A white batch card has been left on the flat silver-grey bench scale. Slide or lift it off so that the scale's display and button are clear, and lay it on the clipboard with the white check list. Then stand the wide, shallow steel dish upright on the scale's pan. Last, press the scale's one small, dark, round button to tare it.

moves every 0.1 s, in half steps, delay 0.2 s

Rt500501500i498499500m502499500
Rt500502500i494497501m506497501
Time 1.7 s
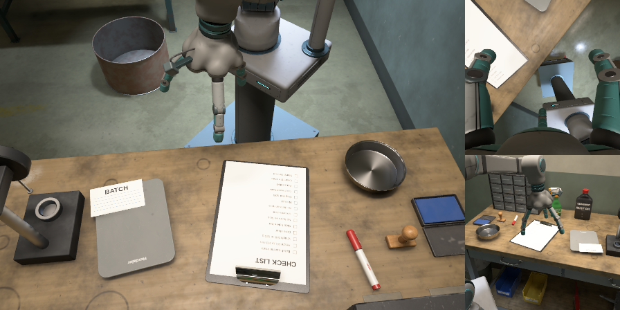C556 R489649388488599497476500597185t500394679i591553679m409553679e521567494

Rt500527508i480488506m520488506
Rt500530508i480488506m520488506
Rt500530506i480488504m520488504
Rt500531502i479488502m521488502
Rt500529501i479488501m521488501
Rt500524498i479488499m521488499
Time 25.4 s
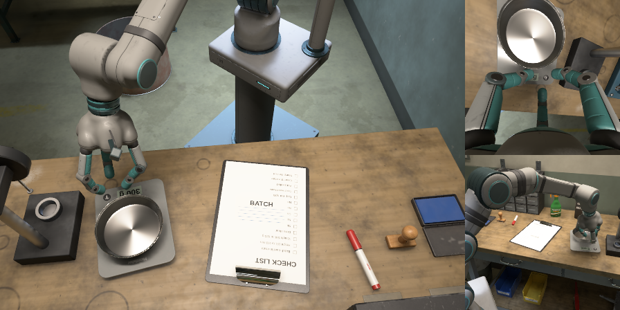C556 R434675350487592464401489508042t500469679i527515679m473515678e501581460

R487502506504492509500
hold
hold
hold
Rt500503500i499500501m501500501
Rt500517500i498501505m503499504
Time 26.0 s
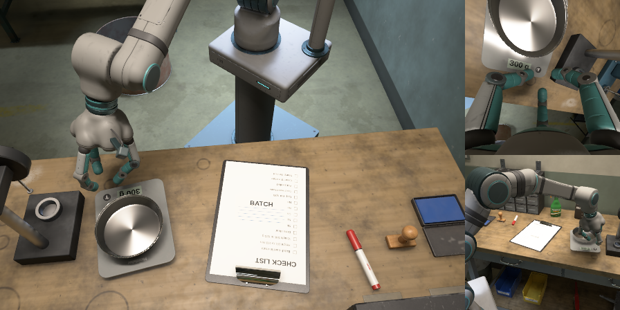C556 R429675352480592466403477495042t500469679i527515679m473515678e502580461

Rt500541495i495501507m502498509
Rt500556483i499504509m501498509
Rt500546480i494500505m503497506
hold
Ri494498500
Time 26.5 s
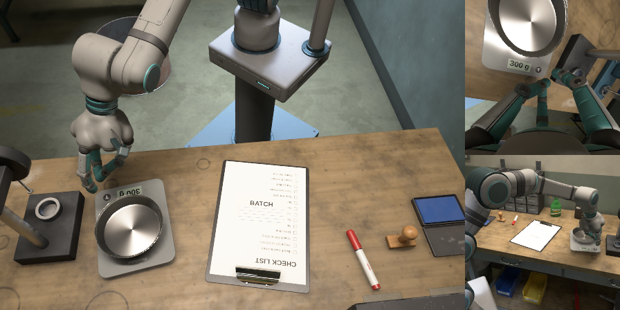C556 R429675352480592466403477495035t500518670i526519689m473515689e502580461

Rt500501499i496498499m503498499
Rt500491507i492494490m506497491
Rt500481513i498494470m507497472
Rt500470518i503497452m500501451
Rt500480511i512504455m491506454
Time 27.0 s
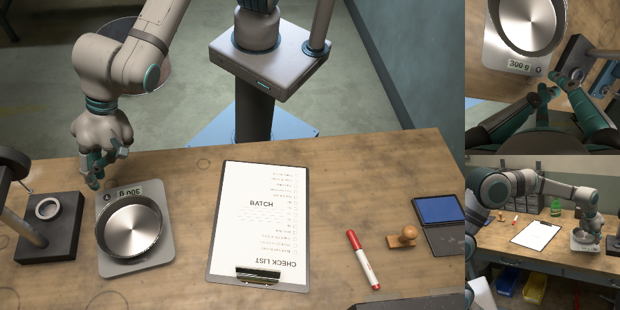C556 R429675352480592466403477495025t500528664i513512683m483509684e502580461

Rt500485508i509506471m491508470
Rt500493502i506504492m494505489
Rt500494502i504502497m497502497
hold
R498510497
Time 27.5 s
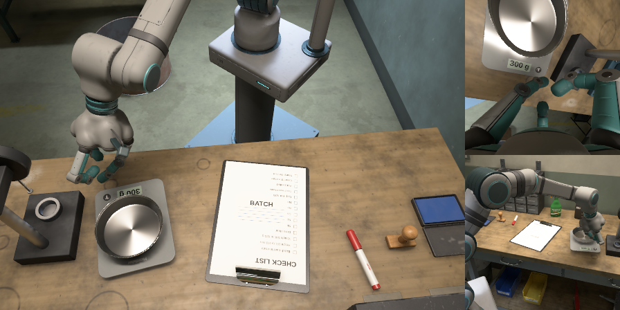C556 R429675352480592466403477495020t500504677i524514634m476514633e502580461

R493528490m499500500
R491542487
R494546487
R496542491
R497536495
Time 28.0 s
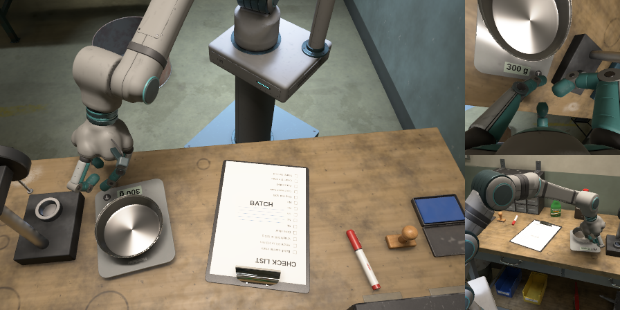C556 R428682350480592467403477495019t500500679i525515632m475514632e500583458

R498532497
R500528500
R500518500
R501508502
hold
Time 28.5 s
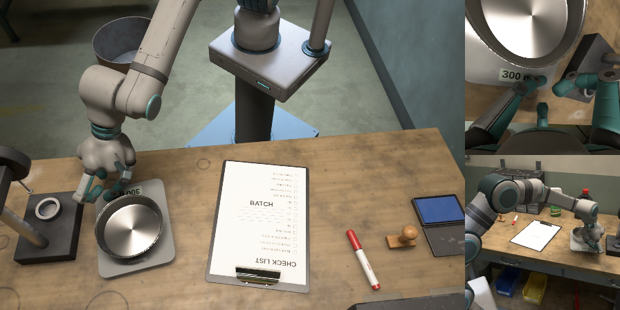C556 R428691349480592466403477495020t500501678i525515632m475514632e499586454

hold
R500490500
R501474502t500497502
R502452503
R503436505t500499500
R509422513t500501499
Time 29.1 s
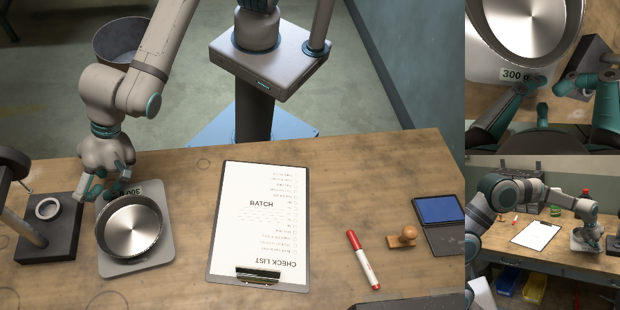C556 R428689349480592466403477495019t500500679i525515632m475514632e499586455

R512418523
R517416530
R523424535
R524434537
R521444536
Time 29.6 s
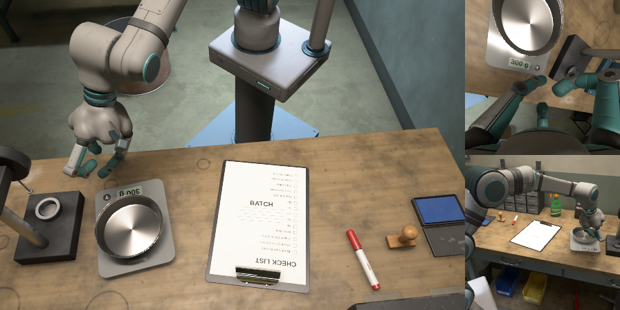C556 R431668354480592466403477495019t500500679i525515632m475514632e503578464

R519454533
R516464528
R510482515
R503494505
hold
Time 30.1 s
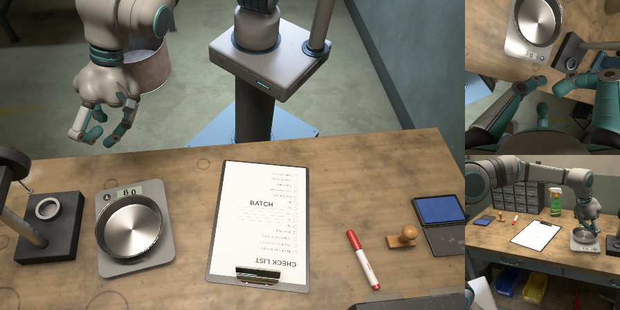C556 R436653363480592466403477495019t500500679i525515632m475514632e509572475

hold
Rt500499501i500500501
Rt500485506i503502514m496502513
Rt500452512i521512538m479512538
Rt500419505i549528545m451528545
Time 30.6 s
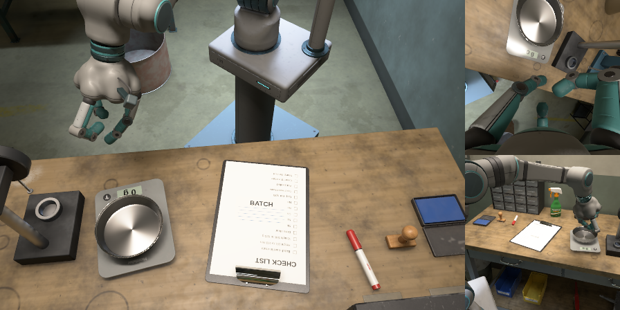C556 R437653364480592466403477495020t500499679i525515633m475514633e509571476

Rt500417494i558534530m442534530
R500500500i541523510m459524510
Rt500473491i522513498m478513498
Rm492505498
hold
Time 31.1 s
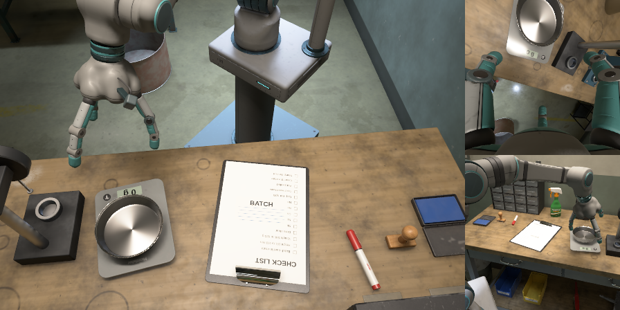C556 R437653364480592466403477495179t500401681i586550680m414549680e509571476

hold
hold
hold
hold
hold
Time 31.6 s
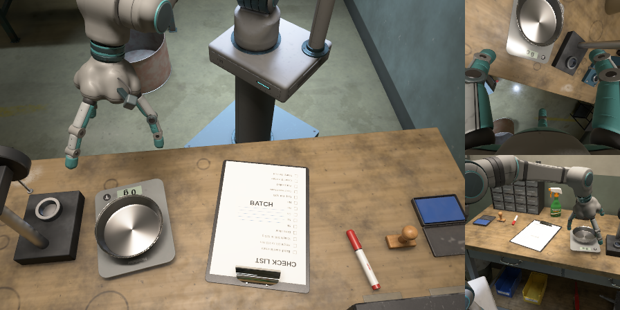C556 R437653364480592466403477495185t500394678i591553679m409553679e509571476

hold
hold
hold
hold
hold
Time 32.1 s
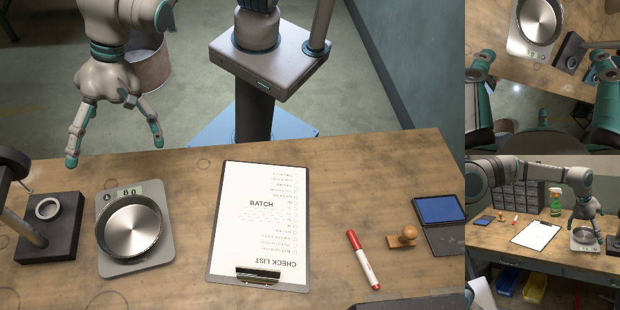C556 R437653364480592466403477495185t500394678i591553679m409553679e509571476

done
